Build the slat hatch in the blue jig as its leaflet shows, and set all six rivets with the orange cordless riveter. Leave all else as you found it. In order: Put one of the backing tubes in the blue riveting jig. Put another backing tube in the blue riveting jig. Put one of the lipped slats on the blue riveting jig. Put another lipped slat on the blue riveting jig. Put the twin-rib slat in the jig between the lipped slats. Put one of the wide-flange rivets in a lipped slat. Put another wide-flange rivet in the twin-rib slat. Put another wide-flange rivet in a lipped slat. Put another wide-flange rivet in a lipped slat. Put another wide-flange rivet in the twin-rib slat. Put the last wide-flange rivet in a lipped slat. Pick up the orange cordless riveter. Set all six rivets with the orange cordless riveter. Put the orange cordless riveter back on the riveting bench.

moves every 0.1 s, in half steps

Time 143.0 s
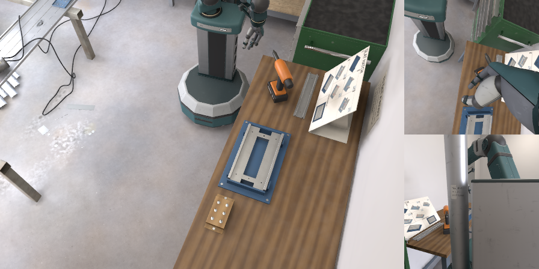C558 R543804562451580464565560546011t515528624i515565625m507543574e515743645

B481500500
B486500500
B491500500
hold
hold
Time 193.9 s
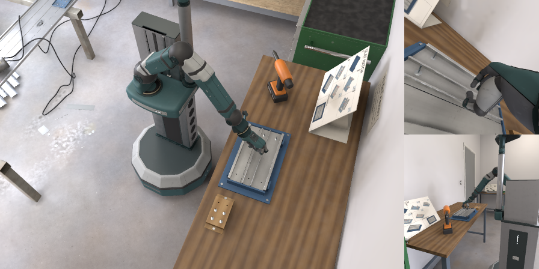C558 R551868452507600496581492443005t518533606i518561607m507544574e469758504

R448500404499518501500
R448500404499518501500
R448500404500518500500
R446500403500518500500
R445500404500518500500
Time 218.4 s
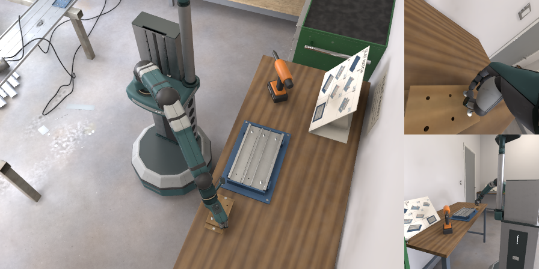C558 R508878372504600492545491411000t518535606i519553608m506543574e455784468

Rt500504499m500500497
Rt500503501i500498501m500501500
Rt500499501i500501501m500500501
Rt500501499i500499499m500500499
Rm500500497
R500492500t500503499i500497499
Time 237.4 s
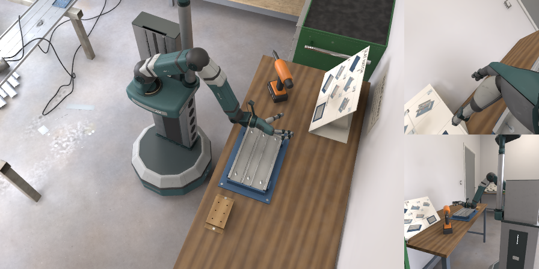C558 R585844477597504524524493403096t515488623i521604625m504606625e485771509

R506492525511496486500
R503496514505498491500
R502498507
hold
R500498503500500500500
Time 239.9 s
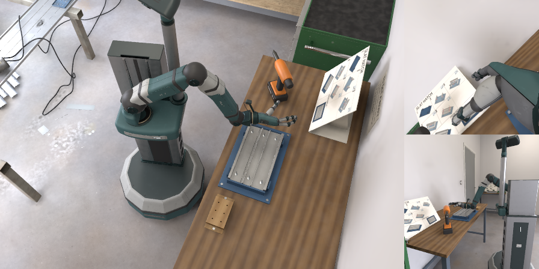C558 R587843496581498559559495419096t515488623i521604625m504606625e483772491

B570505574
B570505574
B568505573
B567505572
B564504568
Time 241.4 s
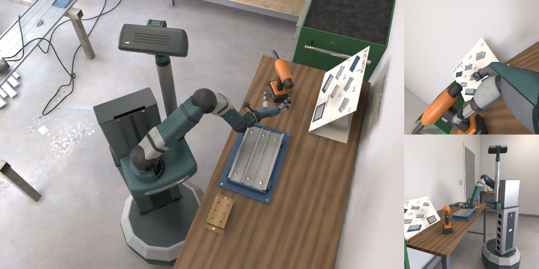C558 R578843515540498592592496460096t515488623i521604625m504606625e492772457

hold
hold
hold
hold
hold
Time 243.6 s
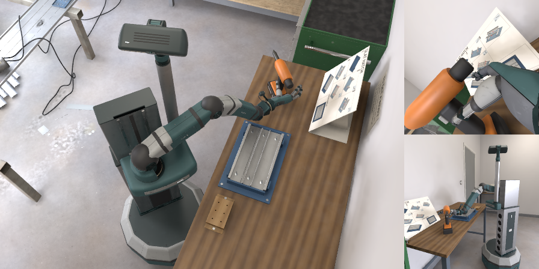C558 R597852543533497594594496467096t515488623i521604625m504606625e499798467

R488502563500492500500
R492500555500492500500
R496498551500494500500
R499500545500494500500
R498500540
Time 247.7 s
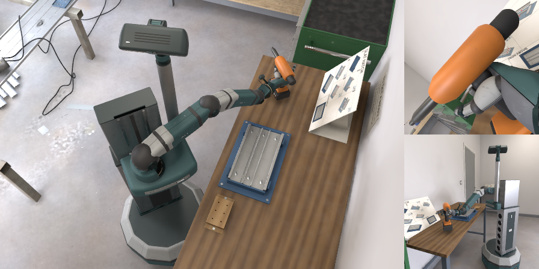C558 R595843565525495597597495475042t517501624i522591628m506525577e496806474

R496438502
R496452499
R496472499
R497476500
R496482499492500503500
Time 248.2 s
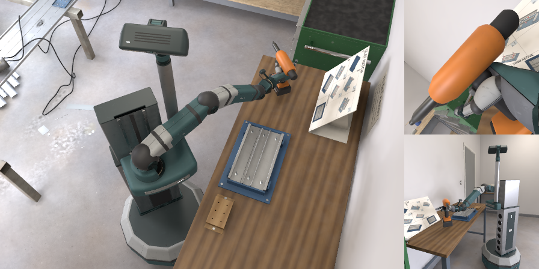C558 R595835565525496597597495475042t517501624i522591628m506525577e494799474

hold
hold
hold
hold
hold
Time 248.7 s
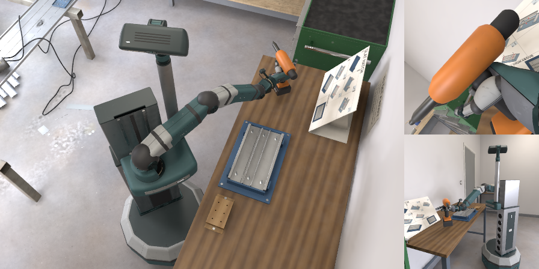C558 R595835565525497597597495475042t517501624i522591628m506525577e494798473

R496490499493500504500
R494488497
R494486497
hold
hold
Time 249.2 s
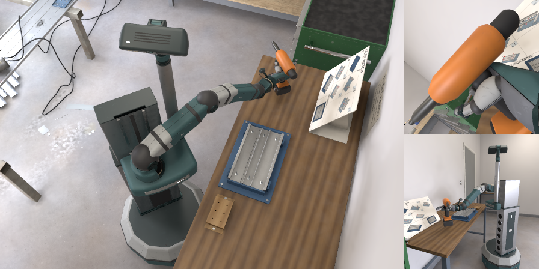C558 R595835565524498597597496475042t517501624i522591628m506525577e494796473

hold
B495500497
B485500491
R496490499493500502500 B473500487
B461500487
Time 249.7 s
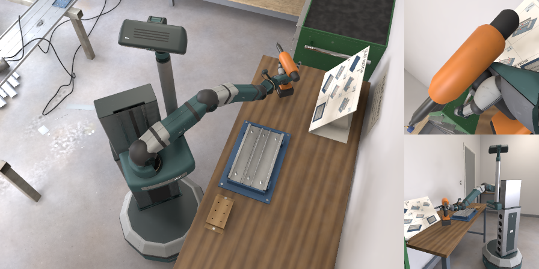C558 R599835562530498595595496470043t517501624i522591628m505525577e493796475

B450500484
B443500478
R500492497 B439500474
B438500471
B440499470
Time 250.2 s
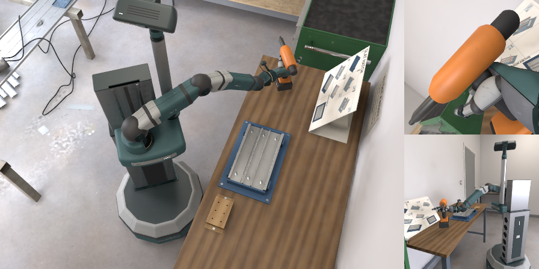C558 R602835572541498591591496459043t517501624i522591628m505525577e487796496

R497490497 B444499471
B452499472
R498490496494500503500 B462499476
B474498483
R494490500 B487498490
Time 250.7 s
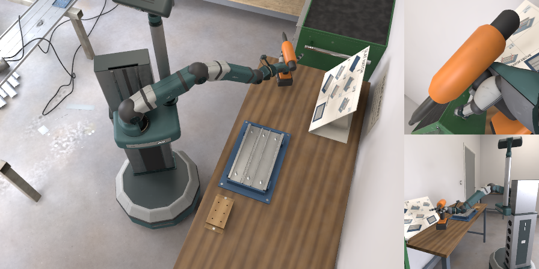C558 R604835578548498588588495452043t517501624i522591628m505525577e484796513

hold
hold
hold
hold
hold
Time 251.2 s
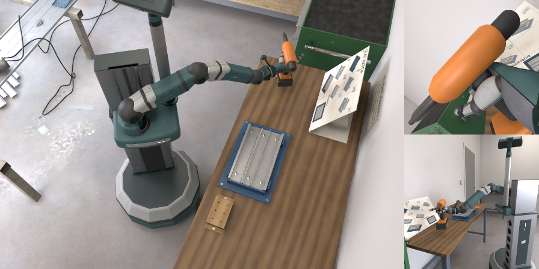C558 R604835577548498587587495452042t517501624i522591628m505525577e484796513

hold
R498486482486502503500 B500500500
R502480463476506502500
R503474445466508501500
R501474435460508501500
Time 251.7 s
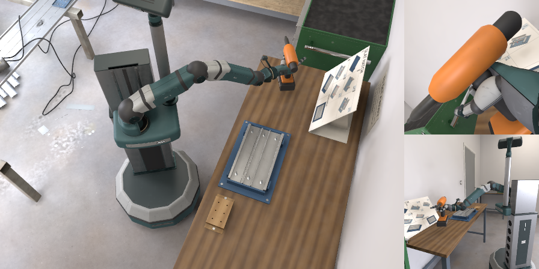C558 R606833567553511584585486449042t517501624i522591628m505525577e483791510

R498474429459508503500
R496474428459508503500
R494474425456508503500
R488474423456506503500
R482476423458506504500
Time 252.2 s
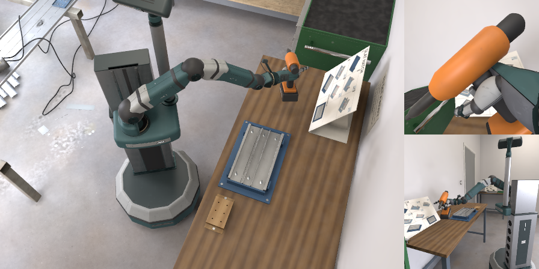C558 R605830547559537572581467451042t517501624i522591628m506525578e480777501

R481476421458506507500
R476478420456504508500
R473478417456504508500
R468478417456504508500
R462478418456502508500
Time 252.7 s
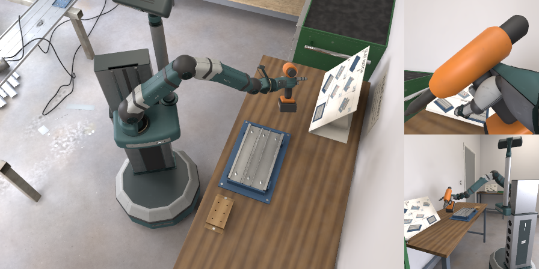C558 R599828525560560552580453462042t517501624i522591628m506525580e472764493

R458480416455502510500
R455482416456502511500
R452484417458502513500
R448484418458500513500
R442484418457500514500
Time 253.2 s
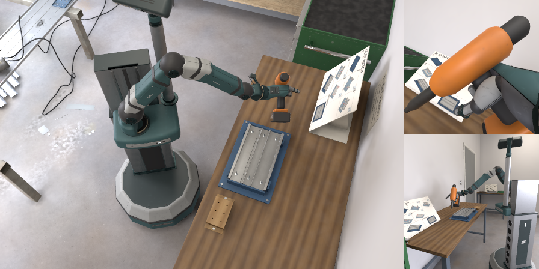C558 R587827504557578527582447479042t517501624i522591628m507525581e462753486

R438486417457498514500
R435488420458498515500t500503500
R431490421457498517500t501505499
R427490423457496517500t501506498
R426492424459496517500t501507499
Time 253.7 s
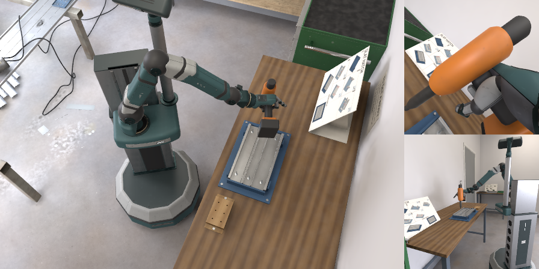C558 R569827484549587500587451500037t518506623i522591628m508525581e448744480

R426496427461496518500t501504499
R430504437467496518500
R451514456476498513500
R475520474485500510500
R491516483
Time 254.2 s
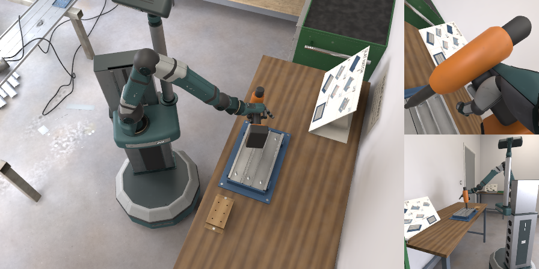C558 R556833473542589485590459512034t519510623i522591628m508525582e440740478

R497508489
hold
hold
hold
hold
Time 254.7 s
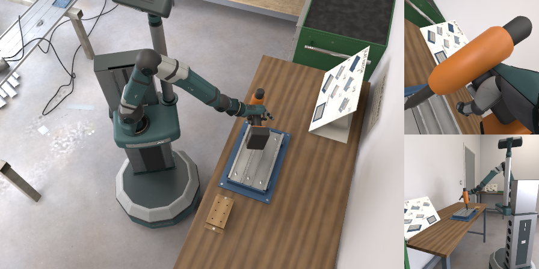C558 R557834473542589484591460512034t519510623i522591628m508525582e441741478

Ri500508498
Ri500490501
R494488495497502503500i501481501
Ri502481501
Ri501481499
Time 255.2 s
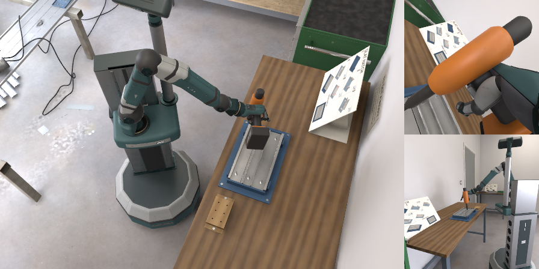C558 R556834473542589485591459511023t519510623i523570629m508525582e441741478

Ri500489499
hold
Ri500499500
Ri500499499
hold
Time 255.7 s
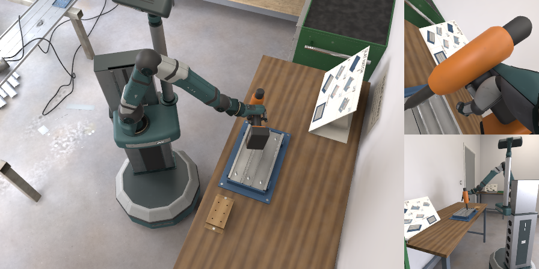C558 R556834473542589485591459511018t519510623i522560628m508525582e441741478

Ri500497499
Ri499493497
Ri499491497
hold
R495490490i499494497
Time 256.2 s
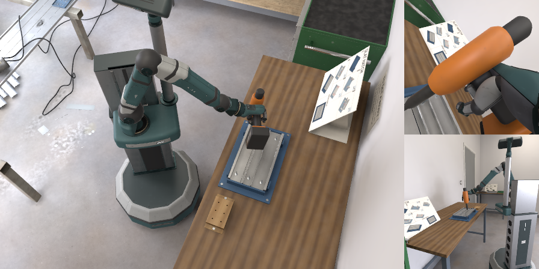C558 R556834473542589485591459511014t519510623i521551624m508525582e441741478

R495490487
Ri500497497
Ri500497497
Ri500496497
Ri499495496
R494490492i499496496
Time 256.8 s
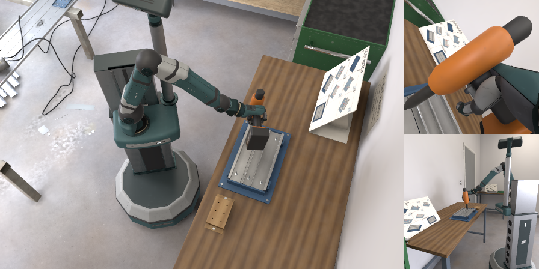C558 R557834472542589485591459511010t519509623i520544619m508525582e441741478

R497492492496502502500i500497496
R500496492496502499500i500497496
R500502492494500495500i500496495
R500508492493500493500i500496495
R500508492494500492500i500497495
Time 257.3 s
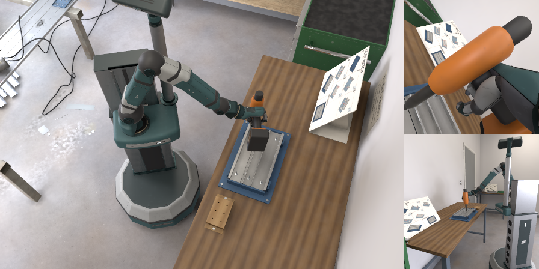C558 R558837472547587484588454512007t519509623i520538612m508525582e444742477

R500508492496502493500i500497495
R498506493i500498495
R497502494
R494496495
hold
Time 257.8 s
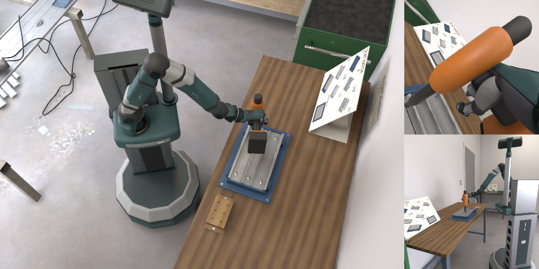C558 R559841471551584484586450511005t519509623i520535605m508525582e448744477

hold
hold
hold
R494490495495500506500
R493494496495500509500t501503499
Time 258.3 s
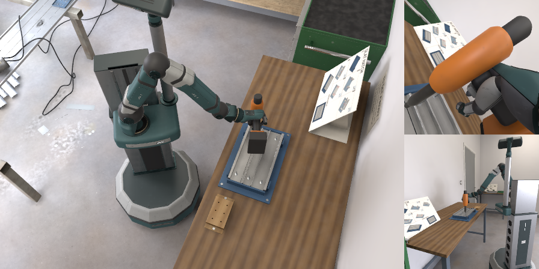C558 R558841471551584483586450512006t519509623i520535605m508525582e448744477

R493496496495500509500t503506498
R494498495t504507497
R494500495t504507497
R494500495t503506497
R494500495
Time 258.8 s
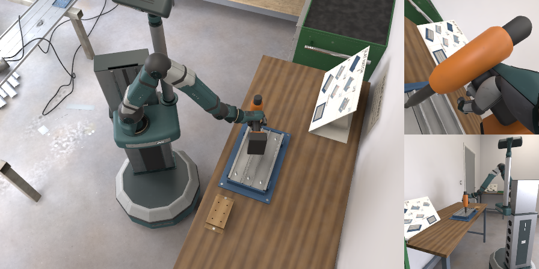C558 R558843472550585483587452512000t524518619i520535605m508525582e449745477

R494502495
R496502493
R497500494
R496498496t501502498
R494500495t501504497
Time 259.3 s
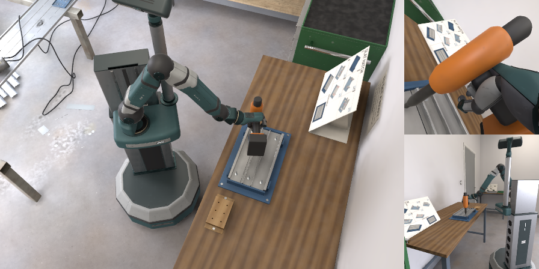C558 R558846472550585483587452512000t525520618i520535605m508525582e452746477

R494502495t501506495
R494502495t501506495
R494500495
R496498493
R496500493
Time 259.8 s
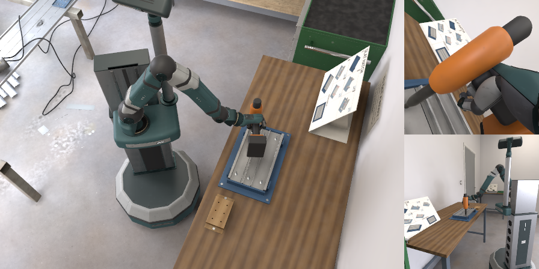C558 R558850472550585483587452512000t527525613i520535605m508525582e454747477

R494500495
R494496495
R494496495
hold
hold
Ri499497494
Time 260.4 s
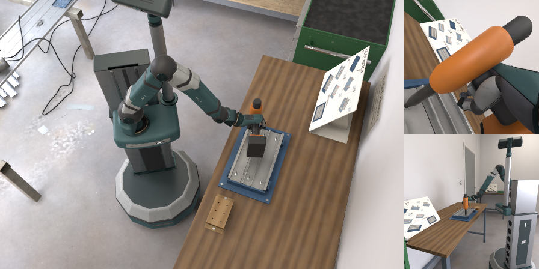C558 R558850472549585484587452512000t527525613i520535605m508525582e455748477

Ri499495493
Ri499495492
Ri499496493
Ri500498494
Ri500498494
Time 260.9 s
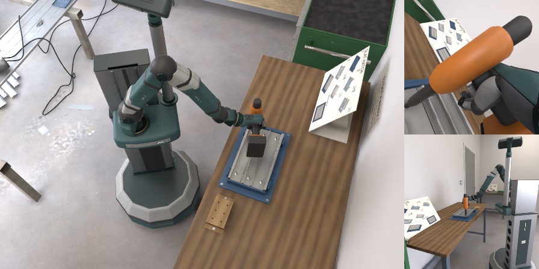C558 R558850472549585484587452512000t526528612i519531597m508525581e455748477

Ri499498493
Ri499497492
hold
hold
Rt500501499
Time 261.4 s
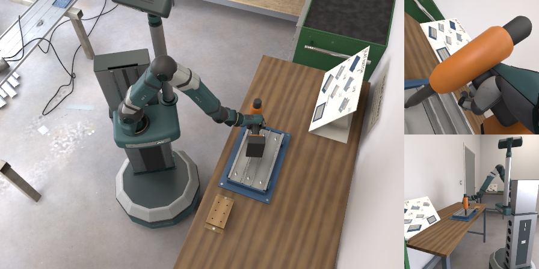C558 R558851472550585484587452512000t526528612i519531594m508525581e455748477

hold
Rt500503496i500499494
Rt499505495
Rt499506494
Rt499505495
Rt499505494
Rt499505493
Rt498505493
Rt498505492
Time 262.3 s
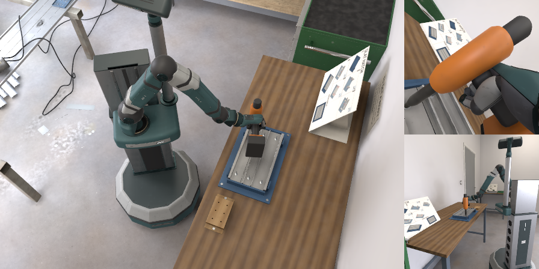C558 R558851472549585484587452512000t526534604i519532591m508524581e455748477

Rt497505492
Rt497506491
hold
hold
Ri501500505
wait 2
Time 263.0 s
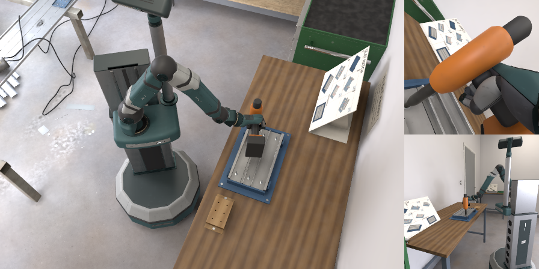C558 R558851472550585484587452512000t527535602i519531591m508524580e455748477

Ri500500505
hold
Ri500501505
Ri500501506
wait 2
R497482492
R498468490
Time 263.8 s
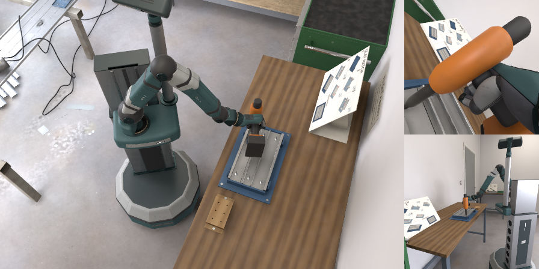C558 R558850472549586484587452512000t528535603i519531593m508524581e454747477

R508448486494502503500i501502506
R519438482
R533444476494504503500
R543460472
R540478475496504504500
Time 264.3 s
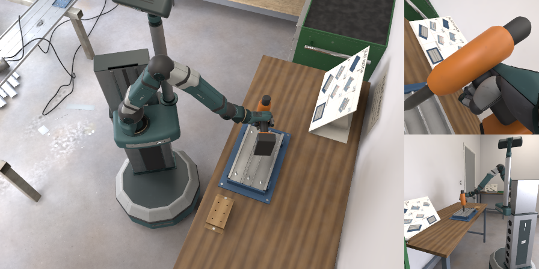C558 R567840468549585482587452511000t528535603i519531593m508524580e452746476

R531490479
R518492484
R508492488
R500490492
hold
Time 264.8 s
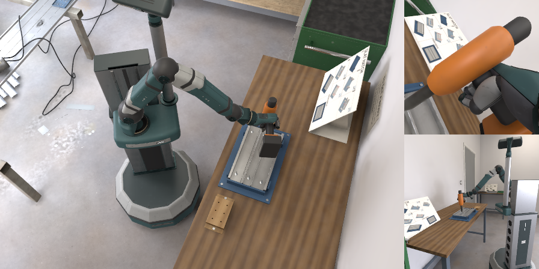C558 R572841466549585481587452510000t528535603i519531593m508524580e456749475

hold
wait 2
R497490494496502502500
R501492493497502497500
R504494493497502494500
R501496493
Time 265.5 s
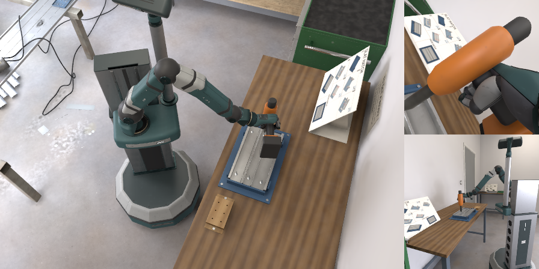C558 R573841465553583482585448509000t528535603i519531593m508524580e458750475

R497498494496502502500
R493498496
R493500496
R494500495
R494502495
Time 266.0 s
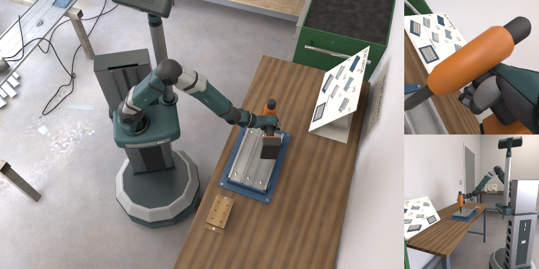C558 R573844465554582482584447509000t528535603i519530593m508524580e460751475

R497502494
R494500495
R493500496
R493500496
R494500495
